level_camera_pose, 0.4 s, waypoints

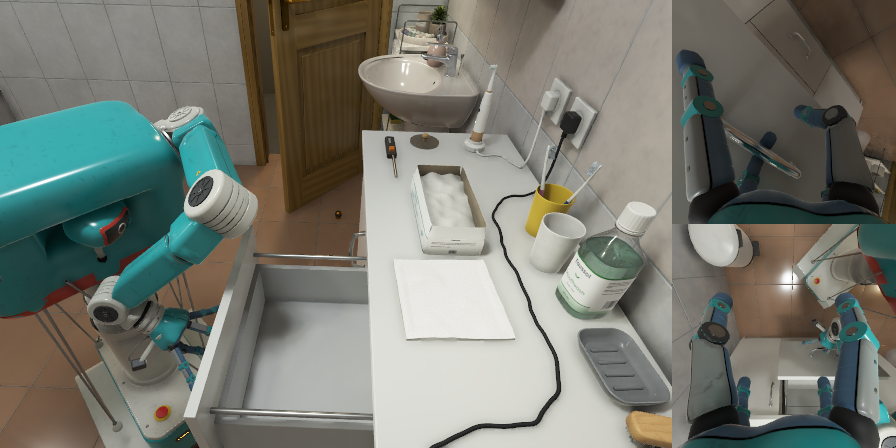R -481 374 282, 0 100 0, 73 0 68, 126, tips 0 -73 123, 72 0 123, 0 72 123, -72 0 123. L -252 730 461, 72 69 -2, -69 72 2, 32, tips 0 24 123, 92 0 112, 0 -22 122, -95 0 110. Camera 1402, 1 64 77, 100 -2 0
R380594320500600500573500568126t500500500i500500500m500500500r500500500 L437683365572569498431572502032t500500500i500500500m500500500r500500500

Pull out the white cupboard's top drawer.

L429683365570571498429571501016i504500496m500506499r498500498
